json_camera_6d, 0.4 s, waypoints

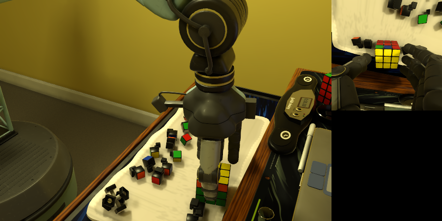R 89 107 608, 8 84 53, 25 -53 81, 72, tips 0 -49 176, 30 47 178, 0 47 178, -30 47 178. Camera 487, 0 -85 -53
{"arm": {"position": [0.089, 0.107, 0.608], "rotation": [-0.966, -0.069, 0.250, 0.248, -0.535, 0.808], "gripper": 0.072, "thumb": [0.000, -0.049, 0.176], "index": [0.030, 0.047, 0.178], "middle": [0.000, 0.047, 0.178], "ring": [-0.030, 0.047, 0.178]}}

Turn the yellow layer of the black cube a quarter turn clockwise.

{"arm": {"position": [0.089, 0.110, 0.610], "rotation": [-0.965, -0.070, 0.251, 0.249, -0.532, 0.809], "gripper": 0.072, "thumb": [0.000, -0.049, 0.176], "index": [0.030, 0.047, 0.178], "middle": [0.000, 0.047, 0.178], "ring": [-0.030, 0.047, 0.178]}}
